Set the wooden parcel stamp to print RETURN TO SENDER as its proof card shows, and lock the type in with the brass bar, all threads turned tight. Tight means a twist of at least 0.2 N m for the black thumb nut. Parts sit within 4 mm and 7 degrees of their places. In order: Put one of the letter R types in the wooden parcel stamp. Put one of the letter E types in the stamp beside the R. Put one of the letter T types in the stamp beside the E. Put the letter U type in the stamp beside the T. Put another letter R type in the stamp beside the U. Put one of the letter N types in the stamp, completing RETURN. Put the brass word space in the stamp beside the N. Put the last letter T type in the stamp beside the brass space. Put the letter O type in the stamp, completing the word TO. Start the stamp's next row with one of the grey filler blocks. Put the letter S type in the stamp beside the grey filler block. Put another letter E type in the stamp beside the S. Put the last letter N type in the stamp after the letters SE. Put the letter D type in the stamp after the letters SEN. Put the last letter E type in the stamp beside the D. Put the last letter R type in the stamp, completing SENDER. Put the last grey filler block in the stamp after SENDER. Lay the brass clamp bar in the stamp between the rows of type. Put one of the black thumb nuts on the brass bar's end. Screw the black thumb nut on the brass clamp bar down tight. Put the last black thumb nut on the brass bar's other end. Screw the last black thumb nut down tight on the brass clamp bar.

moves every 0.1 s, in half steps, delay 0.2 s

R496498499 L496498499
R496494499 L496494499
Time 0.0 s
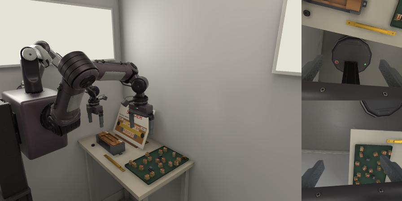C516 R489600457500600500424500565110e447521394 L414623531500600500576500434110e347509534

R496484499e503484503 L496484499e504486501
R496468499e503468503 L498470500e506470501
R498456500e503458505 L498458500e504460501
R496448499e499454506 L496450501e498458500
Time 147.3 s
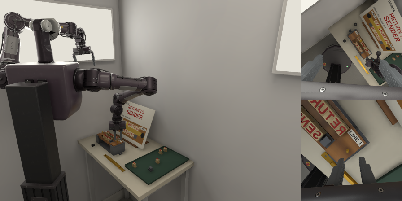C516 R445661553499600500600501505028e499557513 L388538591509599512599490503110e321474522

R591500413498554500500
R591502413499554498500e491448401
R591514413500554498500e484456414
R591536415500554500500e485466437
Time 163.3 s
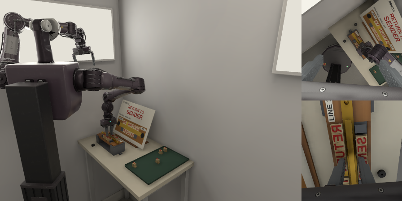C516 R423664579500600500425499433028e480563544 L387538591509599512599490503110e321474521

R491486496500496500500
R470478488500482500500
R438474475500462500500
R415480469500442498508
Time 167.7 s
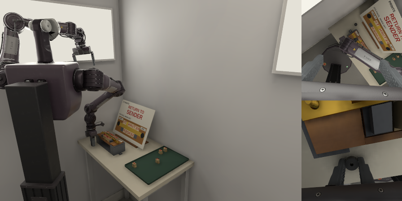C516 R389685582500600500558500418024e444572561 L387538591509599512599490503110e321474521

R542404481498438500500e551420502
R549410475498426500500e550416496
R552438474500420500500e546434489
R552468474500420498500e541452485
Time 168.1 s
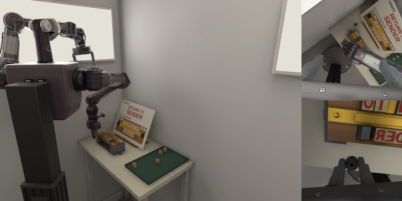C516 R397665578500600500588501452024e457554561 L387538591509599512599490503110e321474521

R552488474499420498500e544478480
R551496476498420500500e548496473
R552500474498420500500e553504468
R552500474500420500500e547502466
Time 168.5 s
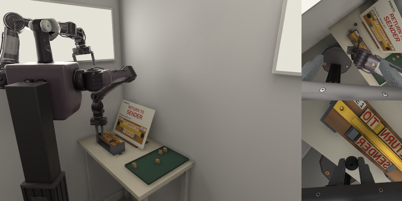C516 R408661573500600500600500505024e464547558 L387538591509599512599490503110e321474522

R550500473500420500500e548502464
R549498475500420500500e551504459
R551498476500420498500e548506456
R549498475500420498500e544510453
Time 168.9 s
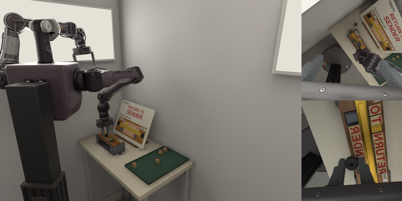C516 R420661568500600500579500562024e476548550 L388538591509599512599490503110e321474521

R549500475500418500500e545506449
R549500475500420500500e540506448
R547504475500422500500e536510447
R545510476500428500500e531510450
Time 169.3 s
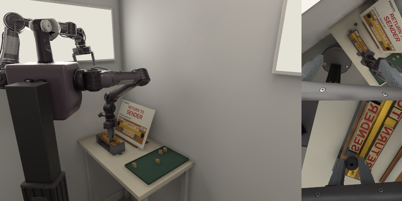C516 R431661563500600500528500596024e486549539 L387538591509599512599490503110e321474522

R532510485500448500500e518504469
R517508490500470498500e505506487
R505506495500488498500e500504498
R499504498500496500500
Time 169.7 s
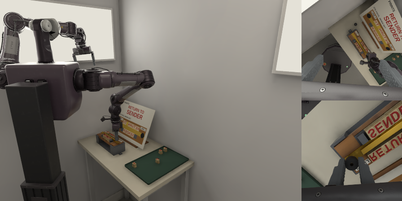C516 R440663558500600500481500598024e493551528 L388538591509599512599490503110e321474522

R498502500
hold
hold
hold
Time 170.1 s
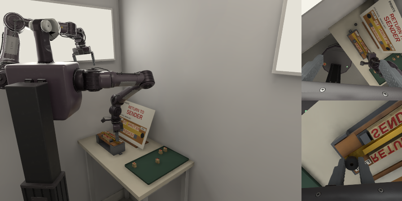C516 R441664558500600500479500598024e493551528 L387538591509599512599490503110e321474522

hold
R496502499
R496504499
R497504497
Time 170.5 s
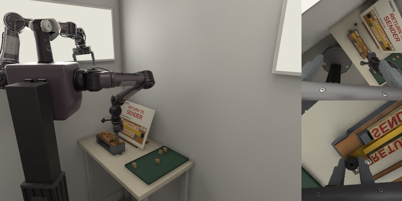C516 R441664558500600500479500598024e493551528 L388538591509599512599490503110e321474522

R499506498
R499506498
R499504498
R499504498
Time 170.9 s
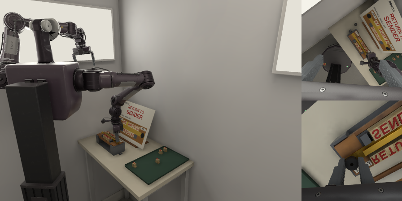C516 R440666558500600500479500598024e493552529 L387538591509599512599490503110e321474522

R499504498
R499504498
hold
R499502498
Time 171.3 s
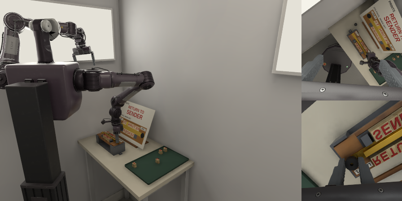C516 R440667558500600500479500598024e493553529 L387538591509599512599490503110e321474522

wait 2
R499502498500550500500
R499502498500600500500
R499502498500616500500
R499500498500616498500e501512496
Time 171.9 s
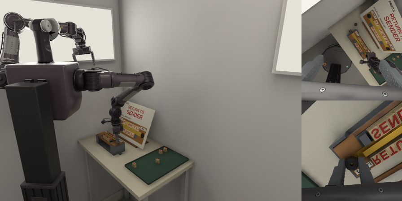C516 R440667558500600500494500600024e493553529 L387538591509599512599490503110e321474522

R499500498500616498500
R499500498500618500500
R499500498500618500500e501508496
R499500498500618498500
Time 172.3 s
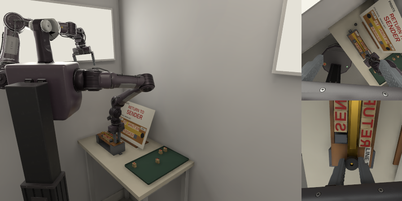C516 R440667558500600500573500568024e493556527 L388538591509599512599490503110e321474522

R499500498500616498500
R499500498500616500500
R499500498500616500500
R499500498500616498500e498506501
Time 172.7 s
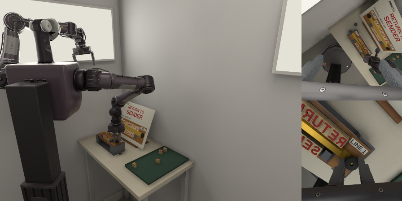C516 R440667558500600500599500485024e494558525 L387538591509599512599490503110e321474522

R499500498500618500500
R499500498500616500500
R499500498500616500500
R499500498500616500500
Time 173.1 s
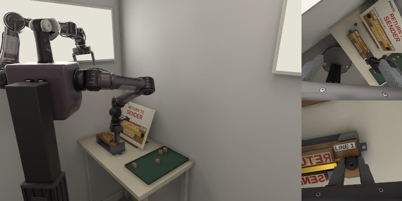C516 R440667558500600500539500408024e494561523 L387538591509599512599490503110e321474522

R499500498500616500500e495506503
R499500498500618500500
R499500498500618500500
R499500498500616500500
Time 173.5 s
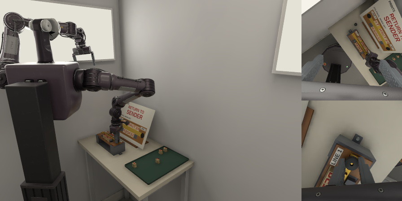C516 R440667558500600500464500407024e495562522 L387538591509599512599490503110e321474522

R499500498500616500500
R499500498500616500500
R499500498500616500500e495506503
R499500498500608500500
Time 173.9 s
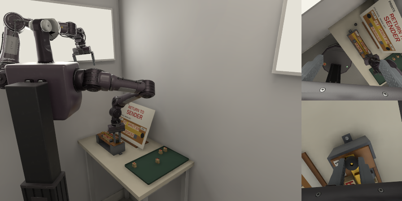C516 R440667558500600500402500482024e495565520 L387538591509599512599490503110e321474522

R499500498500566500500
R499500498500522500500
hold
hold
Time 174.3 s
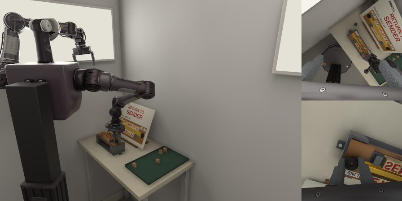C516 R440667558500600500410500543024e495565520 L387538591509599512599490503110e321474522

R499500498500500500510
R499500498500500500506
hold
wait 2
R498498500
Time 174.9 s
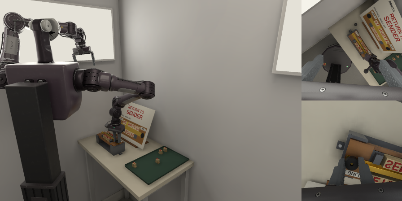C516 R440667558500600500410500544026e495565520 L387538591509599512599490503110e321474522

R498498500500472498500
R496498499500426498500
R496498499500394500500
R497498497500384500500e500488508
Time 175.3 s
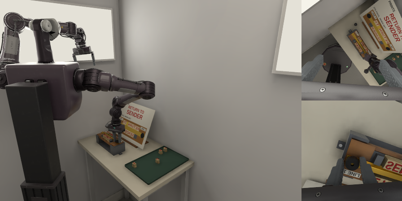C516 R441667558500600500404500528030e495565520 L388538591509599512599490503110e321474522

R499498498500384500500
R498498500500384500500
R499498498500384500500
R499498498500384500500
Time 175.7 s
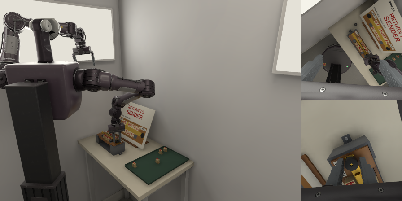C516 R440667558500600500417500444030e495563521 L387538591509599512599490503110e321473522

R499498498500384498500e499488512
R498498500500384498500
R498498500500384500500
R499498498500384500500
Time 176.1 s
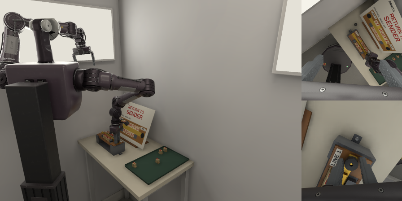C516 R440667558500600500492500400030e494561523 L388538591509599512599490503110e321474522

R499498498500384500500
R499498498500382500500e497488512
R499498498500382500500
R498498500500384500500
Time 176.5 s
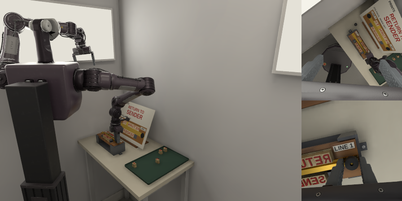C516 R440667558500600500565500424030e494560523 L387538591509599512599490503110e321474522

R497498497500384500500
R498498500500384500500e497488512
R499498498500384500500
R498498500500384500500
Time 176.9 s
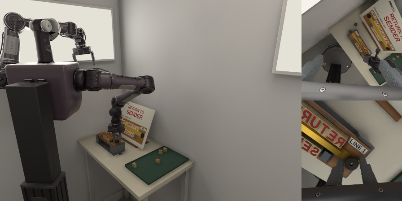C516 R440667558500600500600500503030e494558525 L387538591509599512599490503110e321474522

R499498498500384500500
R499498498500384500500e495486513
R499498498500384500500
R498498500500384500500
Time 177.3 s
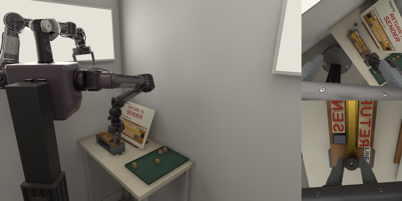C516 R440667558500600500560500580030e493556527 L387538591509599512599490503110e321474522

R497498497500410500489
R497498497500458500500
R499498498500490500500
hold
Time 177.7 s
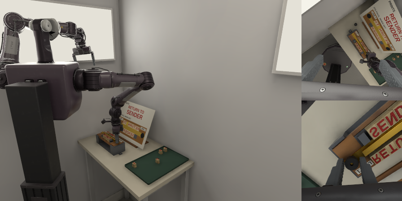C516 R440667558500600500483500599030e493553529 L387538591509599512599490503110e321474522

hold
hold
R499498498500526500492
R499498498500574500500
R499498498500606500500e501508496
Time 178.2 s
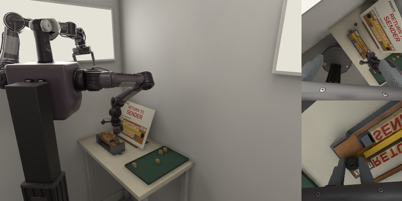C516 R440667558500600500479500598025e493553529 L387538591509599512599490503110e321474522

R499498498500616500500
R499498498500616500500
R499498498500616498500
R499498498500616498500e501510496
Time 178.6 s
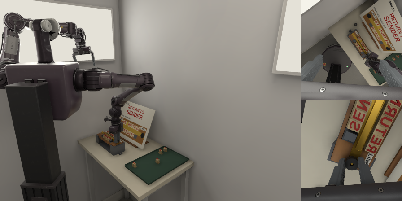C516 R440667558500600500547500588024e493555528 L387538591509599512599490503110e321474522

R499498498500616500500
R499498498500616500500
R499498498500616498500e503506497
R499498498500618498500
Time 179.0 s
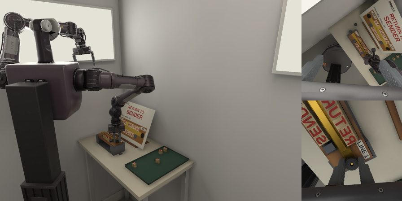C516 R440667558500600500600500507024e494558525 L387538591509599512599490503110e321474522

R499498498500616500500
R499498498500616500500
R499498498500616498500e498508500
R499498498500616498500
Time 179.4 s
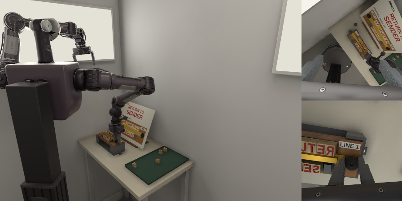C516 R440667558500600500568500427024e494560523 L388538591509599512599490503110e321474522

R499498498500616500500
R499498498500618500500
R499498498500616500500e496506501
R498500500500616500500
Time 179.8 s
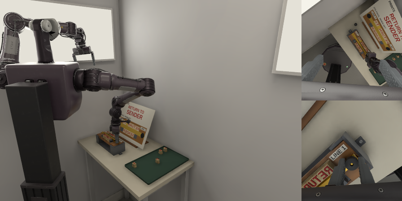C516 R440667558500600500485500401024e495562522 L387538591509599512599490503110e321474522

R498500500500616500500
R498500500500616500500
R498500500500618500500e500504500
R498500500500618500500
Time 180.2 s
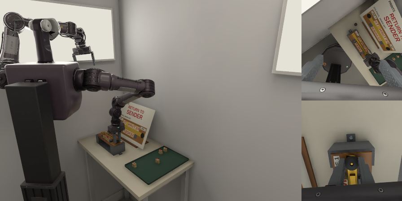C516 R440667558500600500413500450024e495564521 L387538591509599512599490503110e321474522

R498500500500616500500
R498500500500588500500
R498500500500542500500
hold
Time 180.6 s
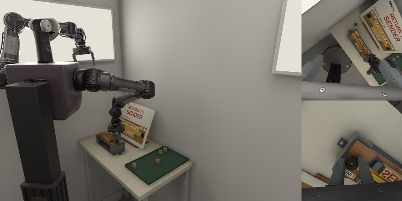C516 R440667558500600500403500526024e495565520 L387538591509599512599490503110e321474522

hold
R498500500500500500510
R498500500500500500506
hold
hold
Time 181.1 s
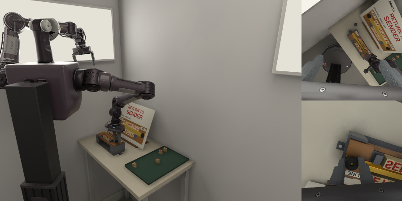C516 R440667558500600500410500544024e495565520 L387538591509599512599490503110e321474522

hold
hold
R499498498502490500500
R499496498502450500500
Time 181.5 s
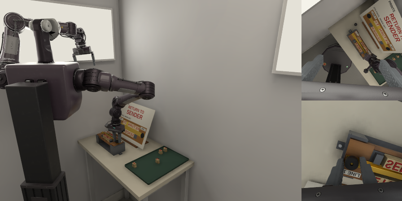C516 R440668558500600500410500544030e494565520 L388538591509599512599490503110e321474522

R499496496500406500500
R499498498500388498500e497490514
R499500498500384498500
R498498500500382500500
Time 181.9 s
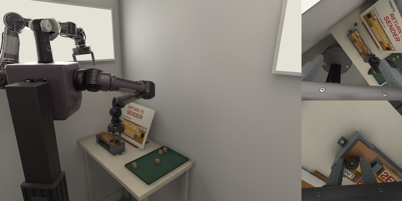C516 R440667558500600500400500496030e495565520 L388538591509599512599490503110e321474522

R497498497498384500500
R498498500500384500500
R498498500500384500500e497490512
R499498498500384498500
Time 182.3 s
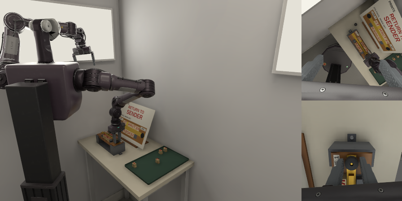C516 R440667558500600500441500419030e495563521 L388538591509599512599490503110e321474522

R499498498500384500500
R499498498500384500500
R498498500500384500500e500488510
R499498498500384500500
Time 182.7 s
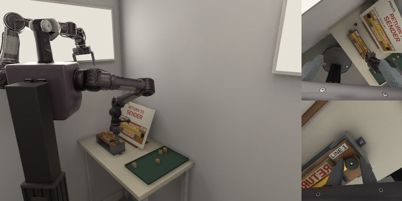C516 R440667558500600500526500403030e494561523 L387538591509599512599490503110e321474522

R499498498500384500500
R499498498500384500500
R498498500500384500500e497488512
R497498497500384500500
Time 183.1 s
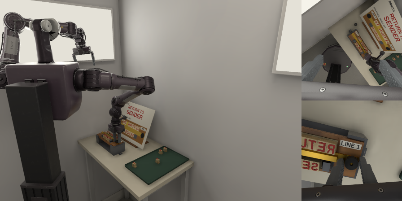C516 R440667558500600500595500470030e494559525 L387538591509599512599490503110e321474522

R497498497500384500500
R499498498500384500500
R498498500500384500500e500486510
R499498498500384500500
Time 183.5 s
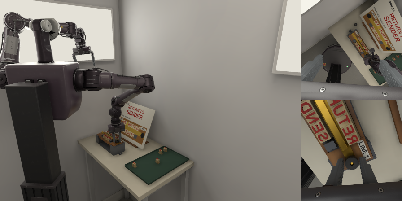C516 R440667558500600500583500556030e494557526 L387538591509599512599490503110e321474522

R498498500500384500500
R498498500500384500500
R499498498500392500489e493488513
R497498497500434500500
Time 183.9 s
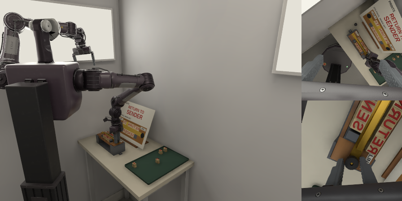C516 R440667558500600500508500600030e493554528 L387538591509599512599490503110e321474522

R499498498500478500500
hold
R499498498500508500500
R499498498500550500500
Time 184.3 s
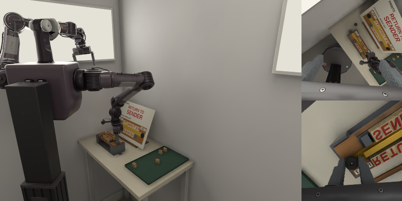C516 R440667558500600500479500598025e493553529 L387538591509599512599490503110e321474522

R499498498500594500500
R499498498500612500490
R499498498500616500500e501508496
R499500498500616500500
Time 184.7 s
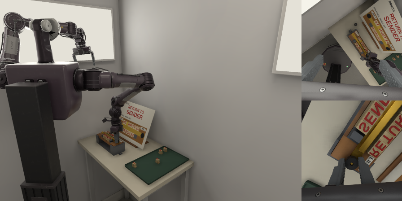C516 R440667558500600500537500593025e493555527 L388538591509599512599490503110e321474522

R499500498500616500500
R499500498500616500500
R499500498500616500500e501508496
R499500498500616500500
